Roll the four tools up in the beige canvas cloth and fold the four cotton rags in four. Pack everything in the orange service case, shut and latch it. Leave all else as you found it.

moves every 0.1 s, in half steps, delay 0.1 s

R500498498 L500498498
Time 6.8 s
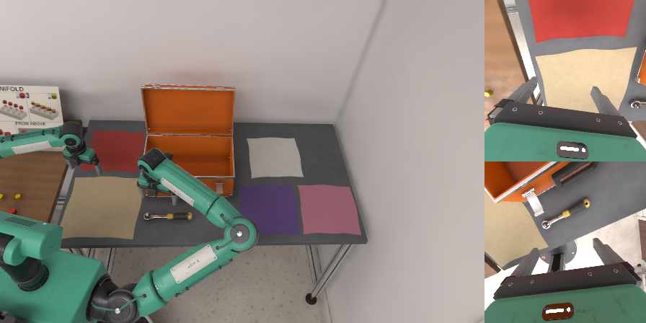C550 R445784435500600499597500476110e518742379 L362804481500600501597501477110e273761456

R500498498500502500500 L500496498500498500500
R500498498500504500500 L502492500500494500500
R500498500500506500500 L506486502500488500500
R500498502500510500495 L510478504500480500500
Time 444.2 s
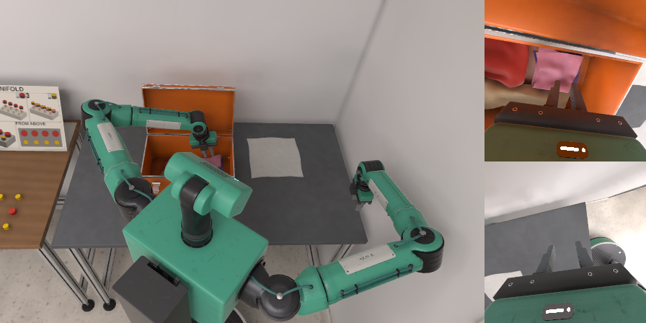C550 R638795443508600500500500400041e635710354 L489804510523597506597477503021e388729484

hold
hold
L500488496
R500498500 L502478496500500502503
R498498502 L506460492500500506500
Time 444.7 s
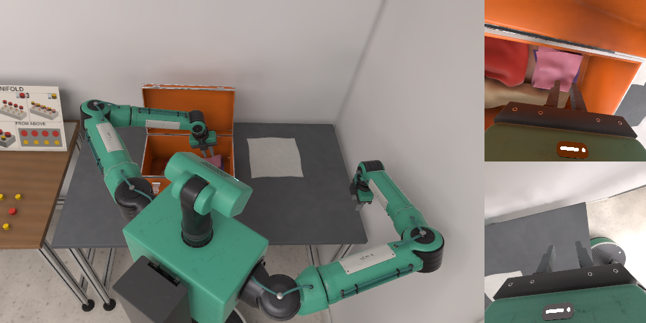C550 R638795443508600500500500400041e635710354 L488804510524597505597476504021e387729484

R498498502500500502500 L512446490498502508505
R498500504 L516436488498504510500
R496500506500502502500 L522432487500506512503
R494498508502502504500 L532446485500512512500e549472523
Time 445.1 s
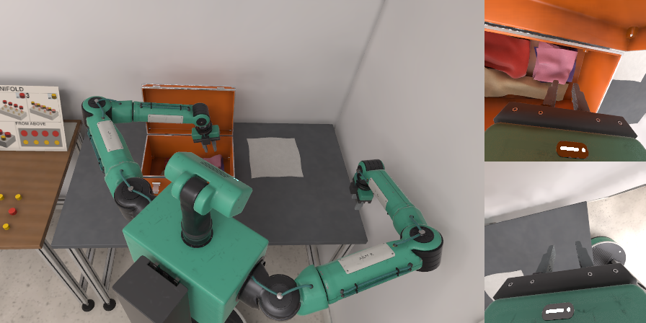C550 R637795445508600500500500400041e635710355 L491793509518598504598482502028e390726486

R494498512502502504500 L540464485498520512500e563476527
R496498514500502504500 L548480485498526512500e569480528
R494498516500504504500 L556492487500530510504
R492500516502504506500 L558496487500532510500
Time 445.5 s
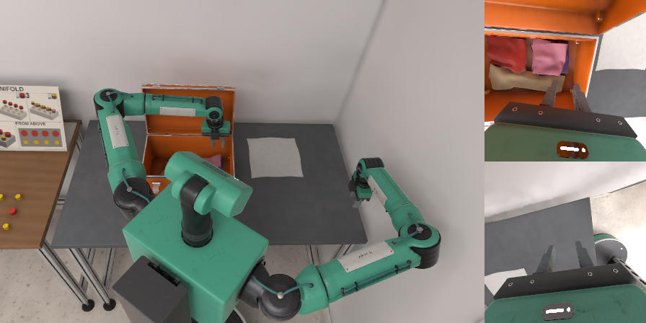C550 R636795447505600500498500400041e634711358 L500784506509600501599491488031e402720491

R492498516502504506500 L556496485500534510500
R492498518500504506500 L556498485500534510500
R489498522500504506500 L558498485500532510505
R489498524502504508500 L558498487500532510500
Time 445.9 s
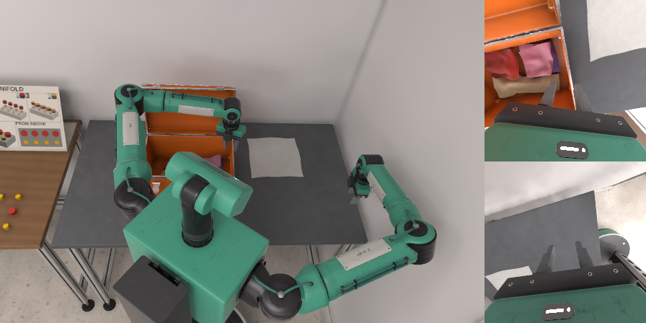C550 R635795452500600500495500400041e633713362 L513784503501600499593498464035e419719495

R489500526502504508500 L556498487500534510500e582490506
R489500524502506508500 L556500487500534508500
R487498524502506508500 L556500485498534508500
R487496526502504508500 L554504483498534506500
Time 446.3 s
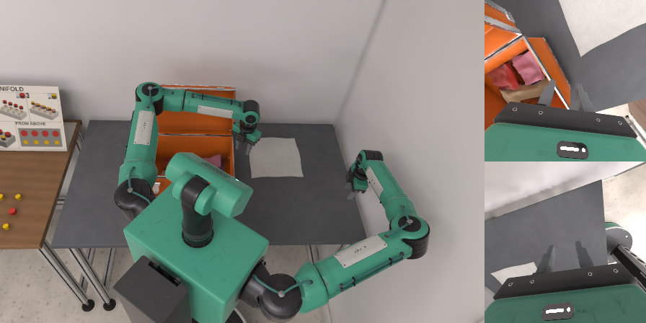C550 R633795458494600501491501400041e631715366 L526784501493600499581505441040e436717497

R489498526500504508500 L552508483498534506500
R489498526500506508500e485512538 L552510483496534506500
R487498528502506508500e485510532 L552510483496534504500
R487498526502504506500 L550512483496534504500
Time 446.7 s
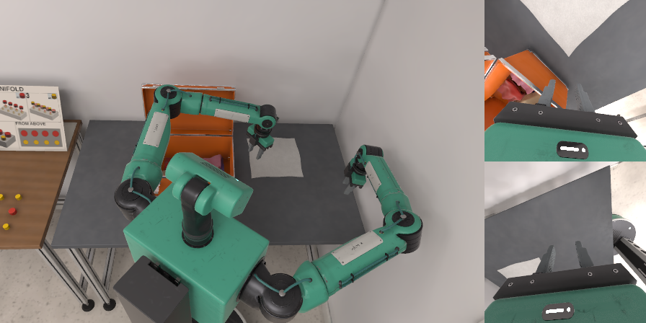C550 R630795464488599502487500401041e629717372 L538786497488599499562507422040e452719496

R487500522502504506500 L550514483496534504500
R492498520502504506500 L550512483496534504500
R492498518502504506500 L550510483498532504500
R492498516500504506500 L550510481498534504500
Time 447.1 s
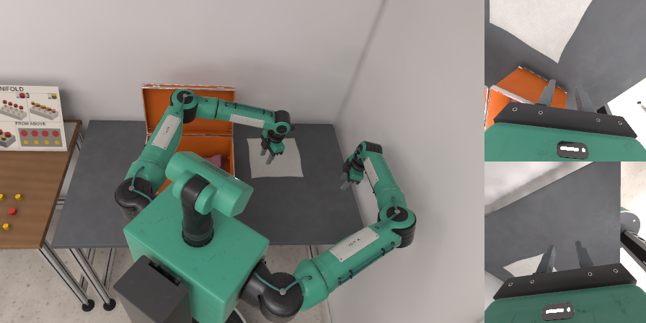C550 R629795469483598503484501401041e627719377 L550789494484599499540506408040e466721494

R492498514500502504500 L550510483496534504500e571508474
R492498514502502504500 L552512483496534504500
R494496512502502504500 L550510485496534504500
R494496510500502502500 L550510483496534504500
